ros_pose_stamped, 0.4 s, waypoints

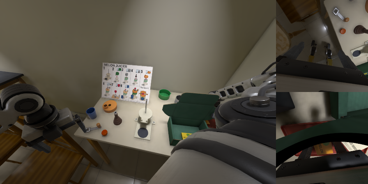R 133 -645 20, -3 -6 -100, 67 74 -7, 61. L 399 63 216, 0 0 -100, 0 -100 0, 110. Base. Head -38 40. Camera 107 -52 579, 60 -47 -64, -61 -79 0
right_pose: {position: {x: 0.1332, y: -0.6449, z: 0.0197}, orientation: {x: -0.362, y: -0.932, z: 0.036, w: 0.004}}
right_gripper: {position: 0.0609}
left_pose: {position: {x: 0.3985, y: 0.0632, z: 0.2155}, orientation: {x: -1.000, y: 0.000, z: 0.000, w: 0.000}}
left_gripper: {position: 0.1100}
base: {forward: 0.0000, left: 0.0000, turn_left: 0.000}
head: {pan: -0.662, tilt: 0.698}

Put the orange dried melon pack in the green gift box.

right_pose: {position: {x: 0.1333, y: -0.6448, z: 0.0198}, orientation: {x: -0.361, y: -0.932, z: 0.036, w: 0.004}}
right_gripper: {position: 0.0524}
base: {forward: -0.0001, left: 0.0000, turn_left: 0.000}
